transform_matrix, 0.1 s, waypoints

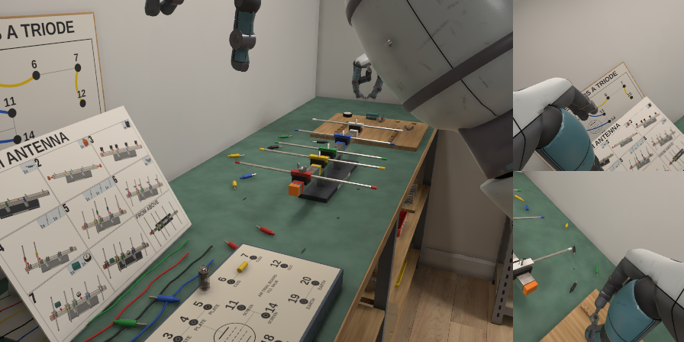R 663 -498 172, 4 1 -100, 93 37 4, 16, tips 21 32 153, 23 81 155, 9 56 78. L 625 548 452, 42 -7 -91, -89 16 -42, 119, tips 21 14 152, 30 -130 154, 6 -130 154. Base. Camera 286 1056 498, 42 -83 -37, -89 -45 0
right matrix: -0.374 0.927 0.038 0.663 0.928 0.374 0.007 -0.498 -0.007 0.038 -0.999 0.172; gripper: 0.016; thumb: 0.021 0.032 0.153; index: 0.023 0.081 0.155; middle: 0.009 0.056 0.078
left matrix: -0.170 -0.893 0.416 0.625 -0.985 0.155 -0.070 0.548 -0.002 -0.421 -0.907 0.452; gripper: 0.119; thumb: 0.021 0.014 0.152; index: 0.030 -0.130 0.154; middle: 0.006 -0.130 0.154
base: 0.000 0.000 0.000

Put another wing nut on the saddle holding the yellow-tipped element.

right matrix: -0.470 0.882 0.035 0.659 0.883 0.469 0.022 -0.465 0.003 0.041 -0.999 0.178; gripper: 0.001; thumb: 0.023 0.045 0.150; index: 0.025 0.069 0.152
left matrix: -0.171 -0.894 0.415 0.625 -0.985 0.154 -0.072 0.547 0.000 -0.421 -0.907 0.452; thumb: 0.021 0.013 0.152
